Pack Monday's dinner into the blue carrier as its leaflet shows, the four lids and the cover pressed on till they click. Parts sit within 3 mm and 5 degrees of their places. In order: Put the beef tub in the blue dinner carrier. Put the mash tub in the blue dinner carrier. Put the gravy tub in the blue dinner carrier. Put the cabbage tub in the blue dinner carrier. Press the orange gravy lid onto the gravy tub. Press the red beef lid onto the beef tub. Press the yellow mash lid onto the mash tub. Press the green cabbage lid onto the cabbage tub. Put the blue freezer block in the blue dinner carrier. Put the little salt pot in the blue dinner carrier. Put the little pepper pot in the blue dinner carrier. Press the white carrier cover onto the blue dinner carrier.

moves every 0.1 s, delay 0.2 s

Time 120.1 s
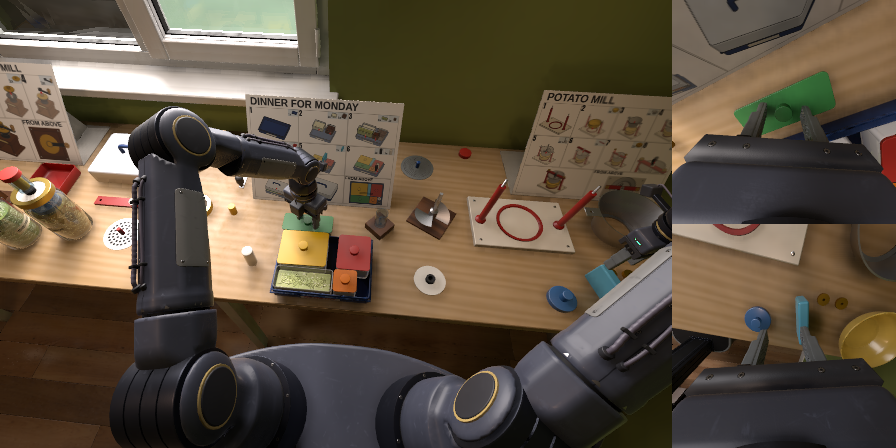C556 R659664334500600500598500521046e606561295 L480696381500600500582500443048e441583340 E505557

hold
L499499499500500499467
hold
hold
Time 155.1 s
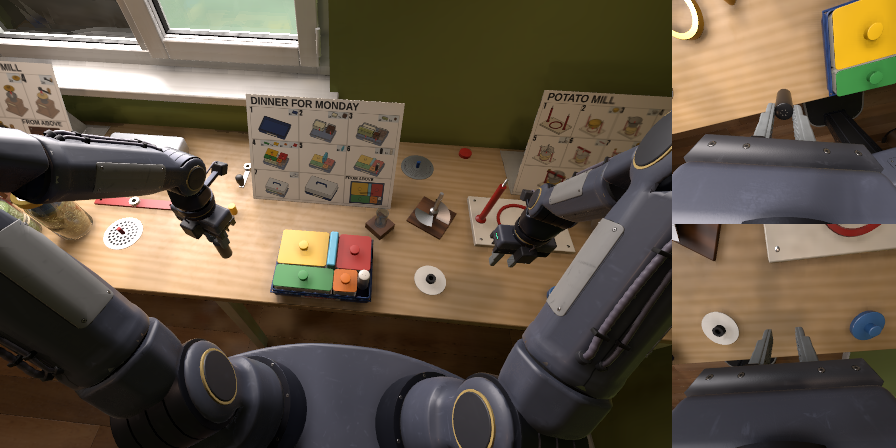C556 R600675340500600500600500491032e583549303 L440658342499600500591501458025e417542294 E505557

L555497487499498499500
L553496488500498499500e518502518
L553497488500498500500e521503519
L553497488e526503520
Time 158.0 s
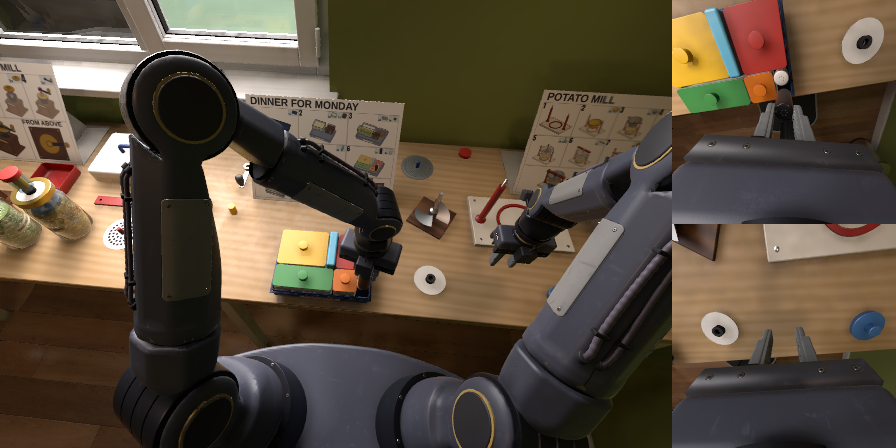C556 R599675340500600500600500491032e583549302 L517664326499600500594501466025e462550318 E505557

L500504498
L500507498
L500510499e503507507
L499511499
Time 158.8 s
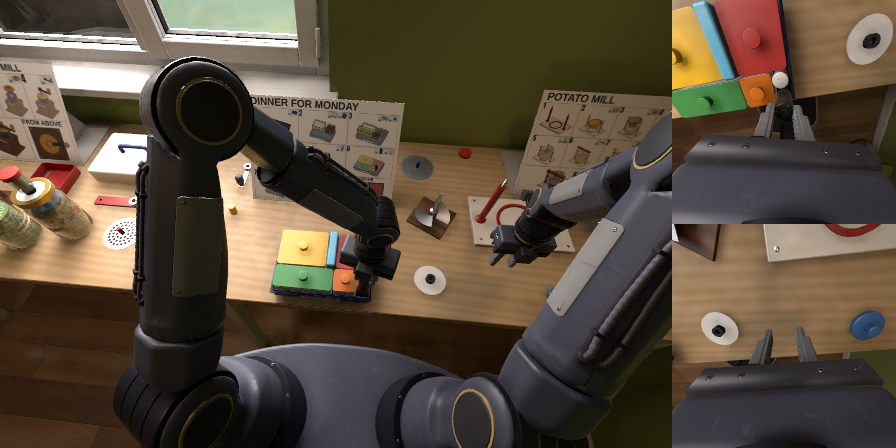C556 R599675340500600500600500491032e583549302 L517671326499600500594501466025e465554321 E505557

L498511500
L499512499
L500513499
L500512499
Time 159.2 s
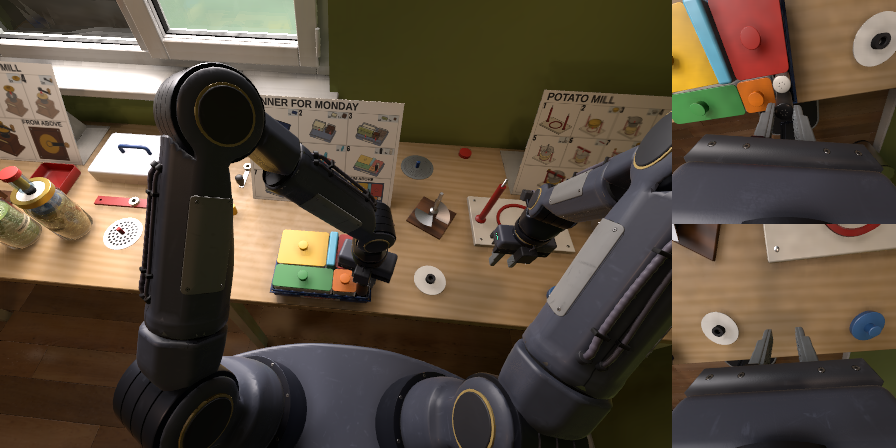C556 R599675340500600500600500491032e583549302 L516676327499600500594500466025e468556323 E505557

L500511499
L499509499
L499508499
L499505499
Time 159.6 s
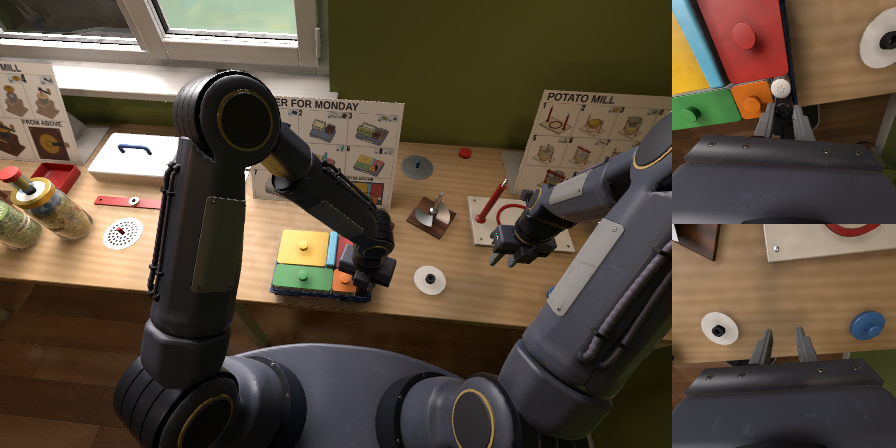C556 R599675340500600500600500491032e583549302 L517681326499600500594501466025e471559325 E505557

L499503499
hold
hold
hold
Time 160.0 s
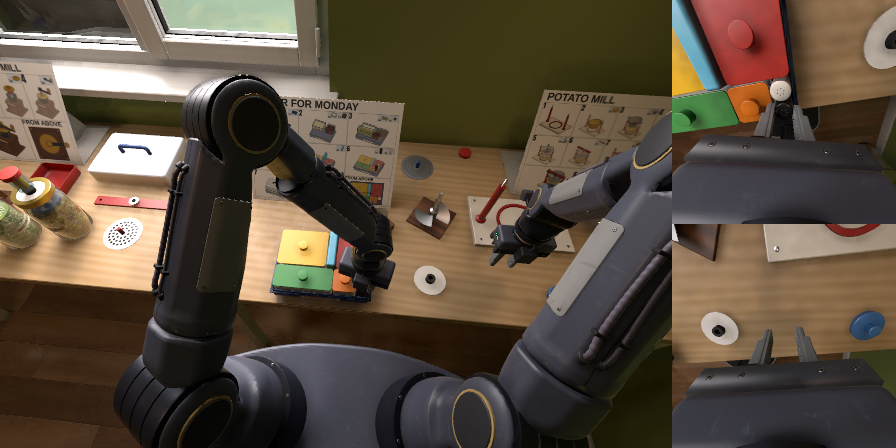C556 R599675340500600500600500491032e583549302 L517683326499600500594501466025e472560325 E505557

L499499499500500500513
hold
hold
hold
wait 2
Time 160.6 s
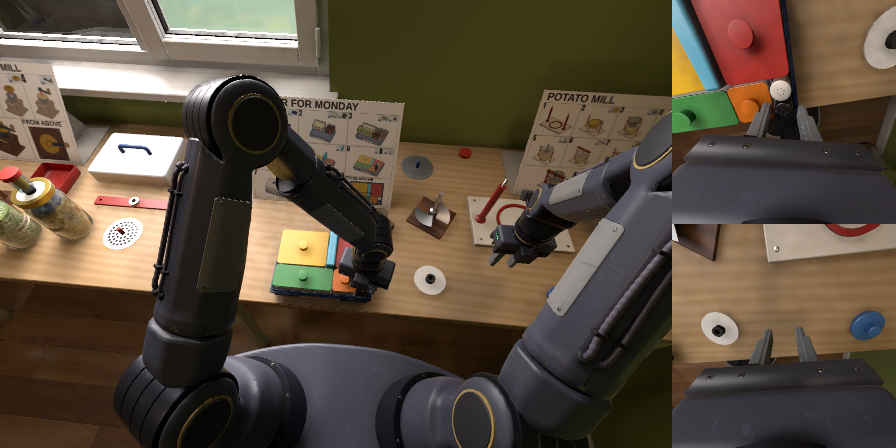C556 R599675340500600500600500491032e583549302 L517683326499600500594501466038e472560325 E505557

hold
L499500500500500500462
hold
hold
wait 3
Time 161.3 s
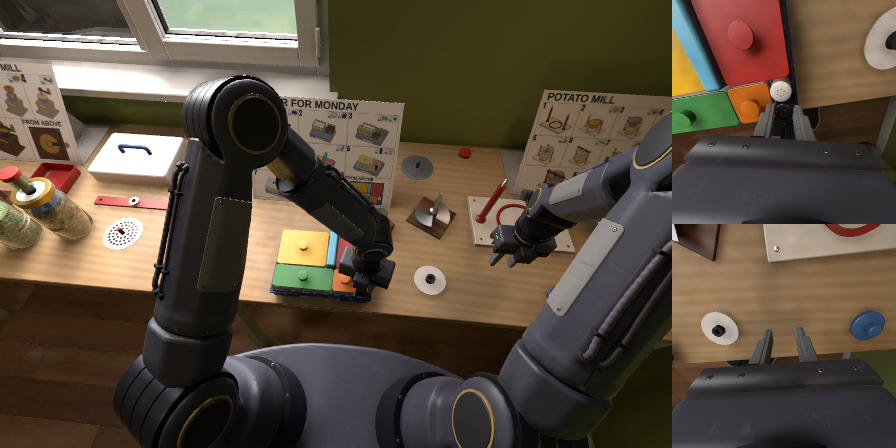C556 R599675340500600500600500491032e583549302 L517683327499600500594501466025e472560325 E505557

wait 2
L500499499
L501499500
hold
L500500500501500499513
hold
L499499499500500500500
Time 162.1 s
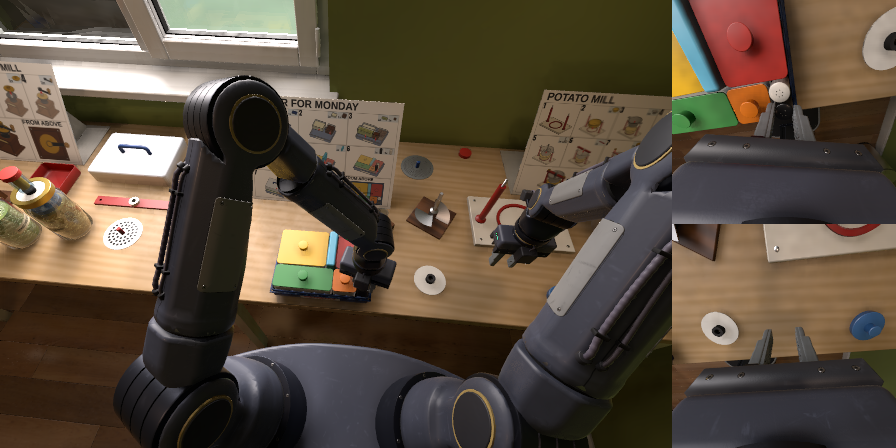C556 R599675340500600500600500491032e583549302 L517683327499600500594501466025e472560325 E505557

hold
hold
hold
hold
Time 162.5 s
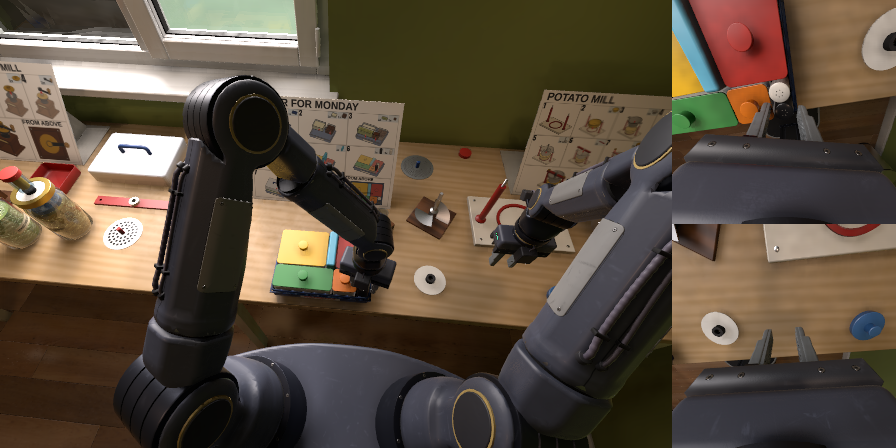C556 R599675340500600500600500491032e583549302 L517683327499600500594500466038e472560325 E505557

hold
L499488499
L499477499
L499477499
L499483499
L500491499
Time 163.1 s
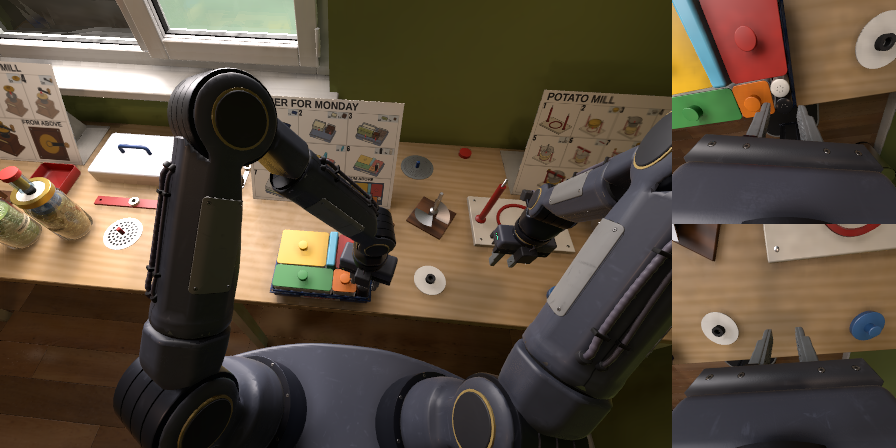C556 R599675340500600500600500491032e583549303 L517676327500600500594500466038e469556323 E505557

hold
hold
hold
B499502498
B498509493
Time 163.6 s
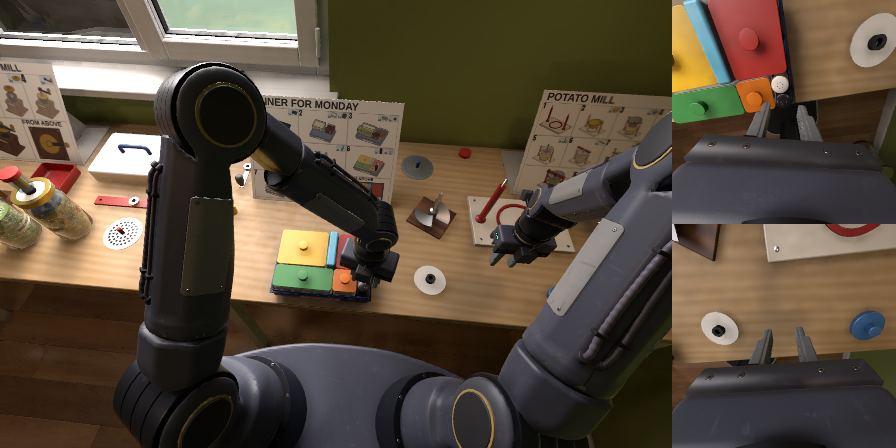C556 R599675340500600500600500491032e583549302 L517674327499600500594500466038e468555322 E505557

L498499499 B495518486
L497499499500500499500 B493528479
R498498499 L497499499 B491537471
B489545464
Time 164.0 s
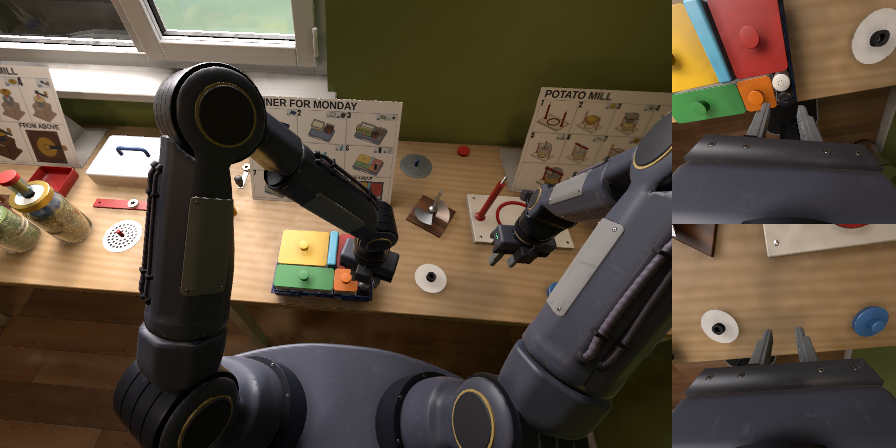C556 R599676339500600500600500491032e580549301 L517674327499600500594500466038e465555322 E505557

B487552459
B486558454
B486562451
B485565449
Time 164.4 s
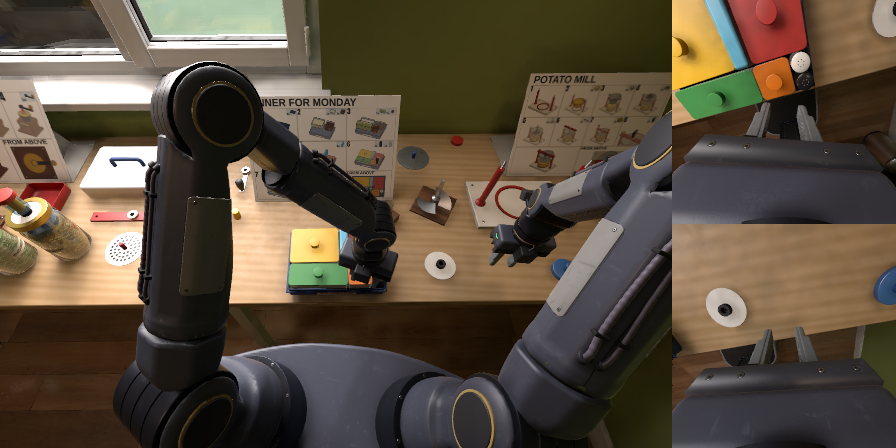C556 R599676340500600500600500491032e580549300 L517674327500600500594500466038e464555322 E505557

B484569446
B485569446
B485568447
B485564450
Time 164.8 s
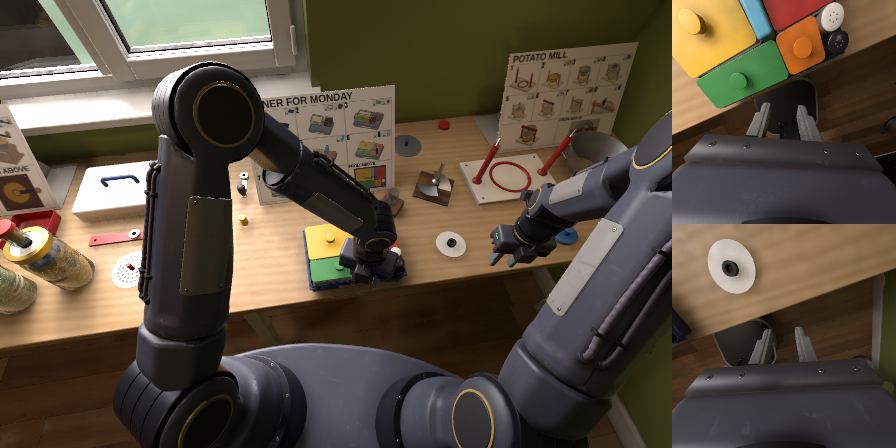C556 R599675340500600500600500491032e580549300 L517674327500600500594500466038e465555322 E505557

B486560453
B487555457
B488549461
B490540468
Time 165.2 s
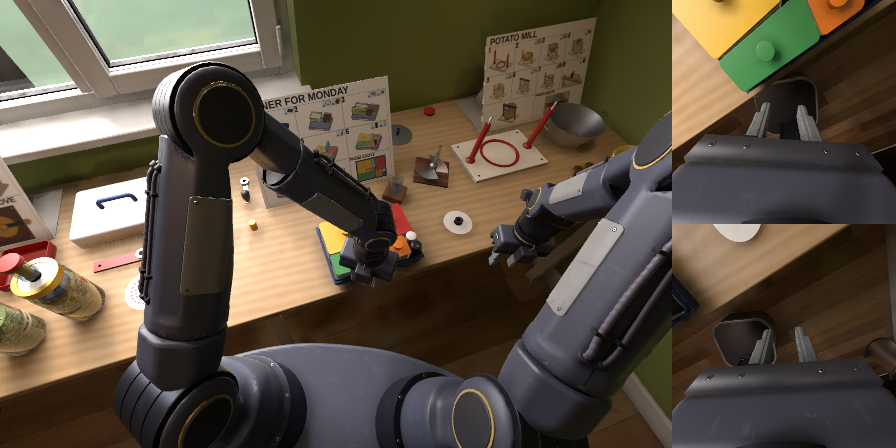C556 R600675340500600500600500491032e581550301 L517674327500600500594500466038e466555323 E505557

B492532475
B494522483
B497513490
hold
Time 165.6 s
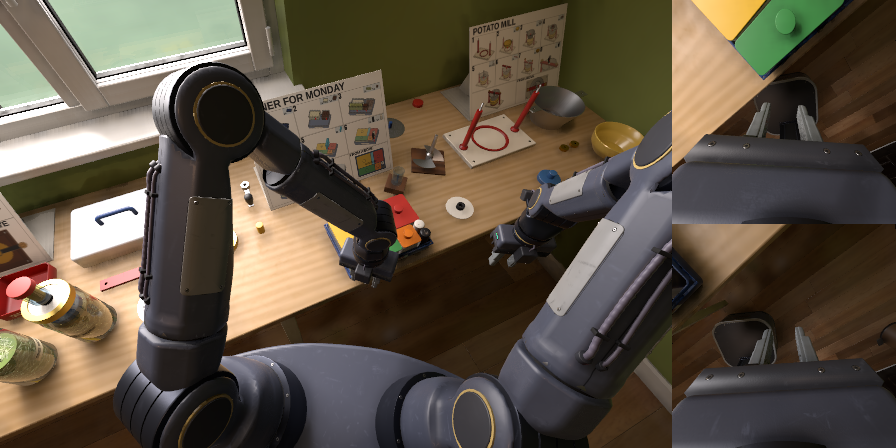C556 R600675340500600501600500491032e583550302 L517674327500600500594500466038e467555322 E505557

hold
hold
hold
hold
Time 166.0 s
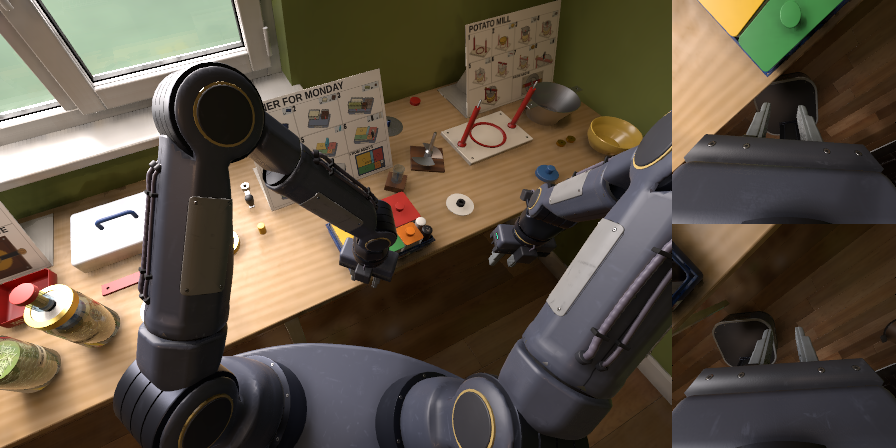C556 R599676340500600500600500491032e583550302 L517674327500600500594500466038e467555322 E505557

hold
hold
L486498503500502500500
L470497507500504500500
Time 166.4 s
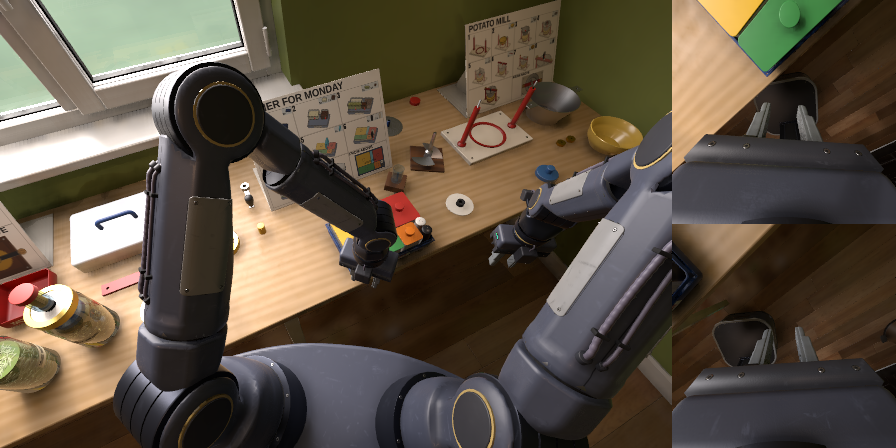C556 R599675340500600500600500491032e583549302 L517674327500600500594500466038e467555322 E505557

L456496511500505500500
L450495513500506500500
L448494514500507500500
L446494515500507500500
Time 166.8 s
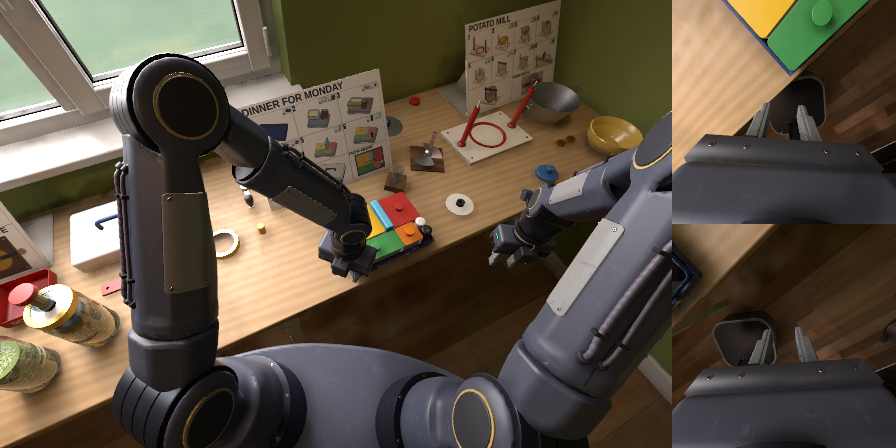C556 R600675340500600500600500491032e583549302 L501672331500600500591500459038e454552321 E505557

L446494515500507500500
L446495514500507500500e456498487
L447495514500507500500e459499485
L448495514500507501500e463499484
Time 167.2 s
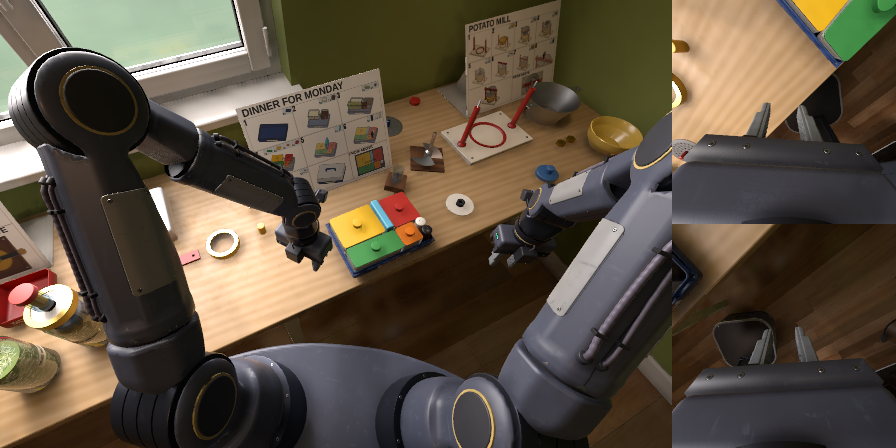C556 R600675340500600500600500491032e583549302 L478670338501600500586499450038e434550316 E505557

L447494514501507501500
L447494514501507500500
L448494514500507500500
L448495514500507501500
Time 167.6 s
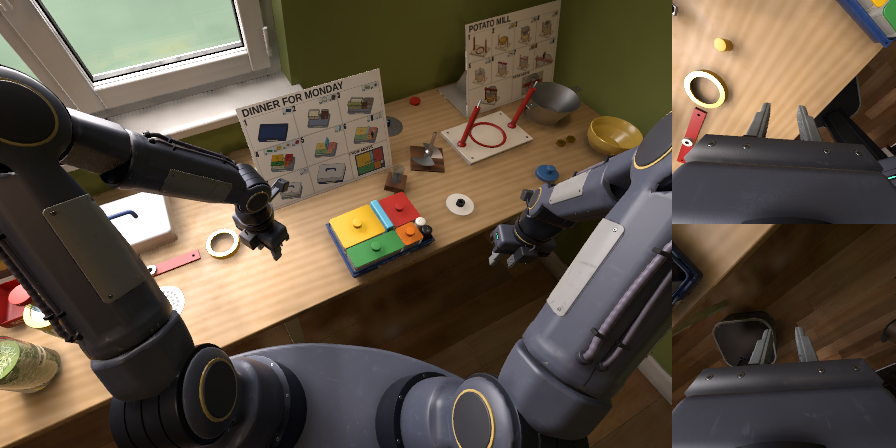C556 R600675340500600500600500491032e583549302 L456668344501600500581500441038e420549308 E505557

L448495515500507501500
L447494515500507500500
L447494514500507500500
L448494514501507500500
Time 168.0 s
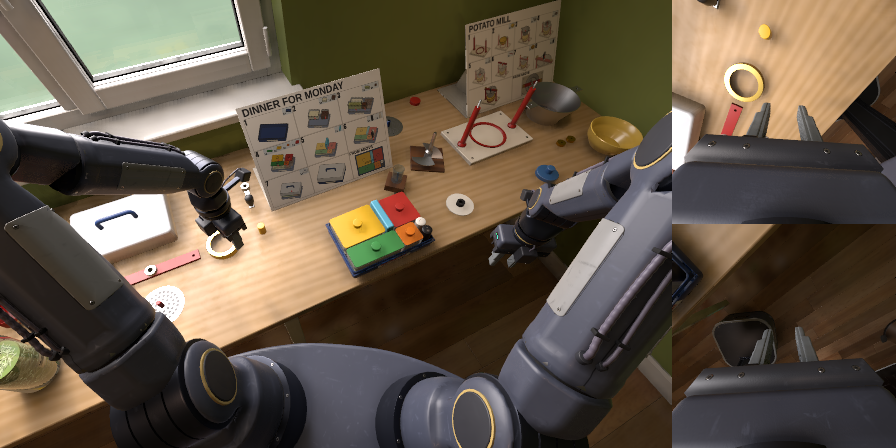C556 R600675340500600500600500491032e583549302 L433665350500600500574499433038e410550301 E505557

L447494514501507501500
L449495514500507501500e482512495
L448495514500507500500
L447495514500507500500
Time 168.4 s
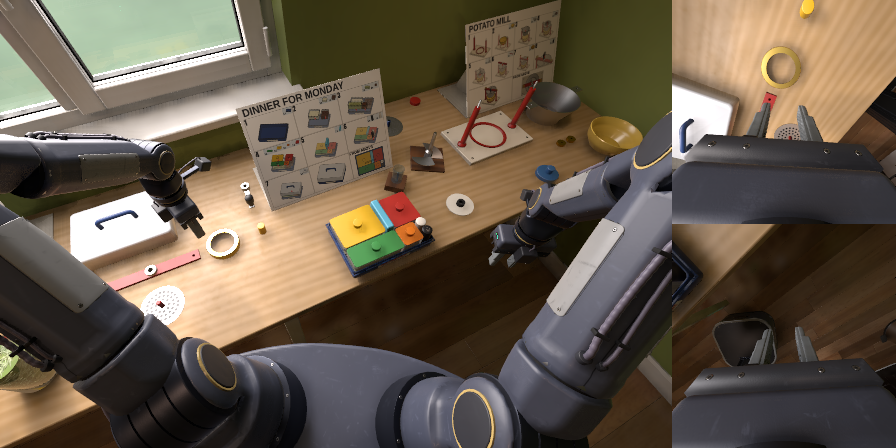C556 R600675340500600500600500491032e583549303 L411663357500600500567500426038e403554297 E505557

L447494514500507501500
L449494514501507501500
L448494514501508500500
L448495514500507500500
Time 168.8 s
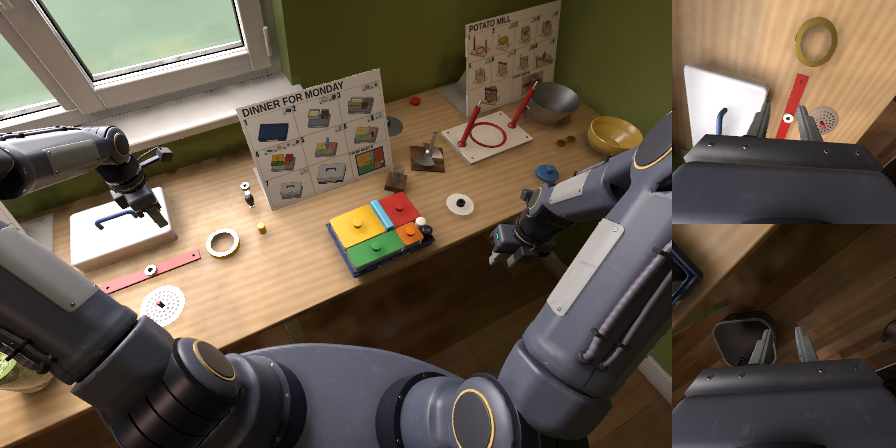C556 R600675340500600500600500491032e583549302 L388661363500600500559500419038e397560297 E505557

L447494515500507501500
L448495515500507501500
L451496513501507500500
L452500512501506500500
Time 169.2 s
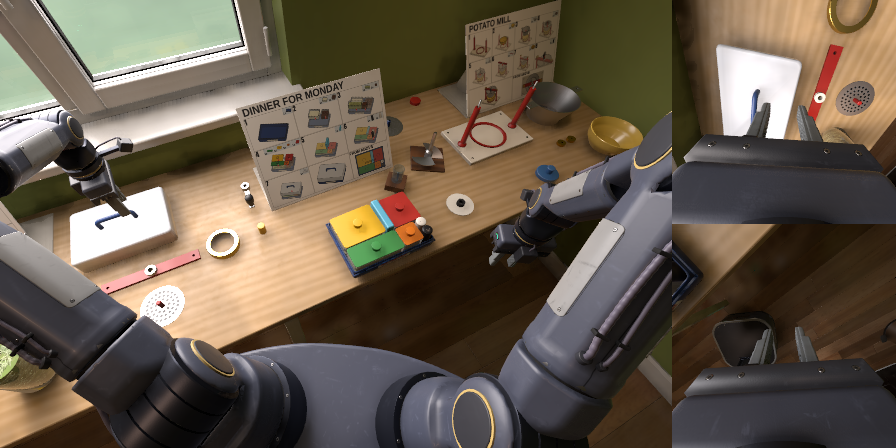C556 R600675340500600500600500491032e583549302 L366659369501600499550499413038e391570301 E505557

L466510509500504501500
L481519506500503501500
L492520503
L497514500
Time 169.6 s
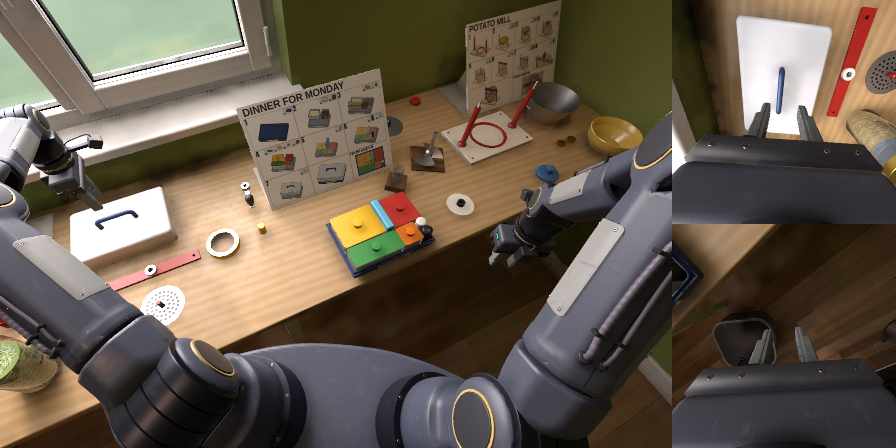C556 R600675340500600500600500491032e583549302 L351663373501600500543499410038e388584307 E505557

L500507499
hold
L501499499
hold
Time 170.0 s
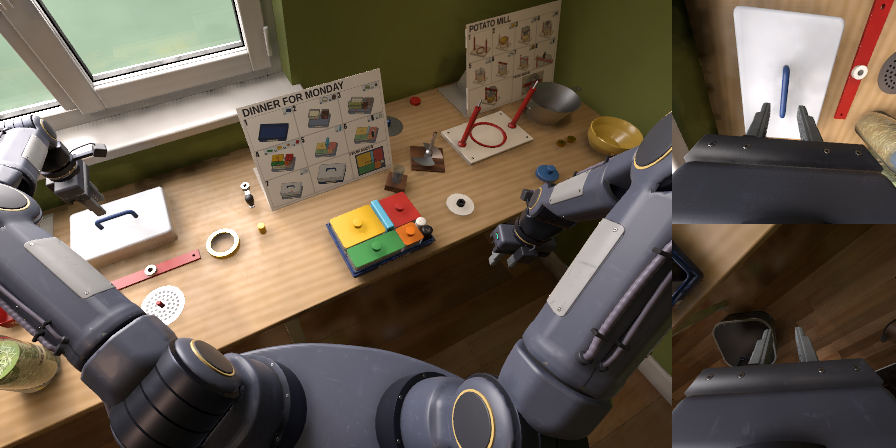C556 R600675340500600500600500491032e583549302 L350667373501600500543500410038e388587308 E505557

hold
hold
hold
L502498499
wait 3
L502508499
L503517499
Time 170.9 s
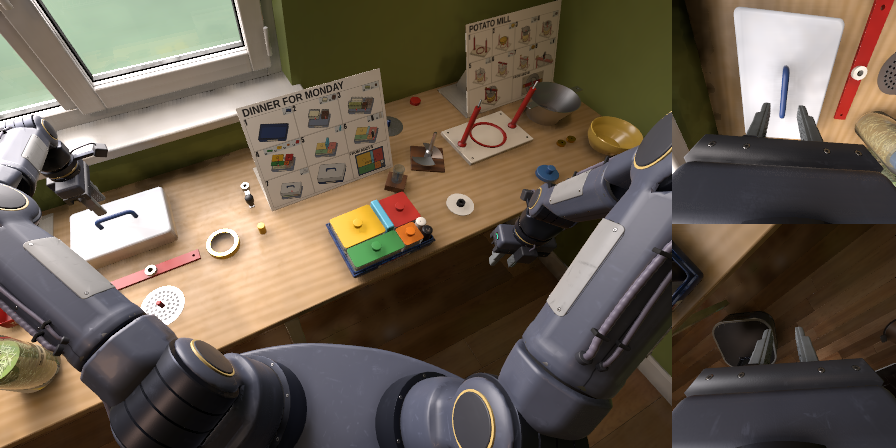C556 R600675340500600500600500491032e583549302 L351667373500600500543500410038e388586308 E505557

L503520499
L502517500
L501516499e497512502
L501516499e497512501
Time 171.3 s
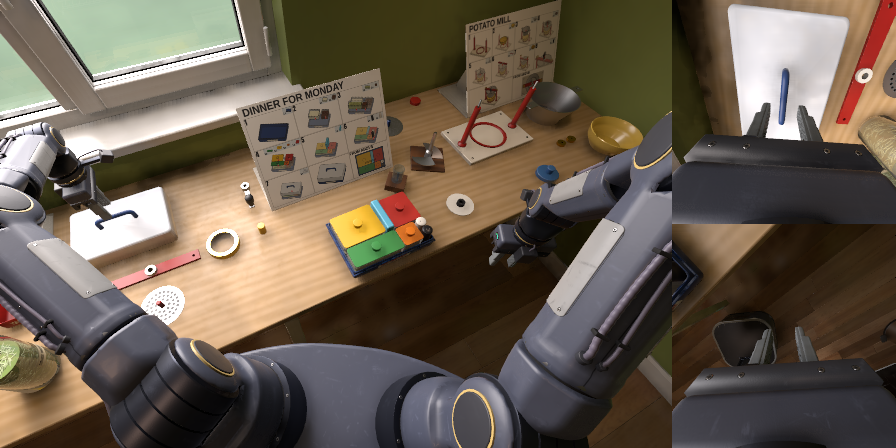C556 R600675340500600500600500491032e583549302 L351674374501600500543499410038e387590309 E505557

L501516499
L501515500
L501513499
L500510499
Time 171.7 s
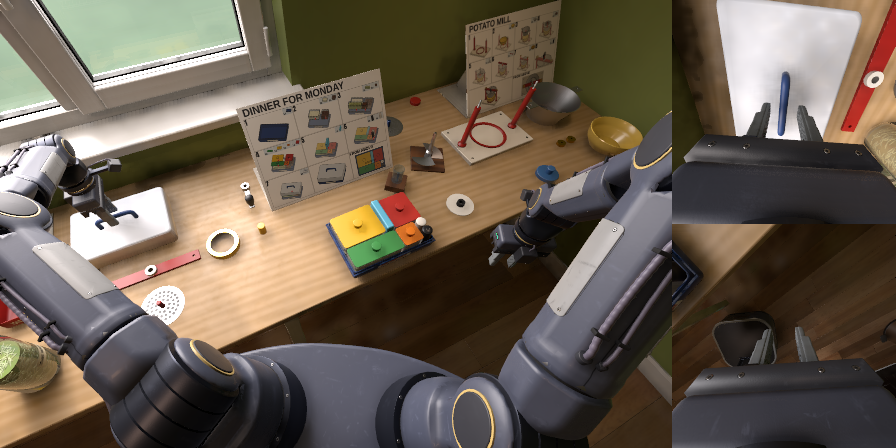C556 R600675340500600500600500491032e583549302 L351682374501600500543499410038e386595310 E505557

hold
L501501499
hold
L501498499500500501462
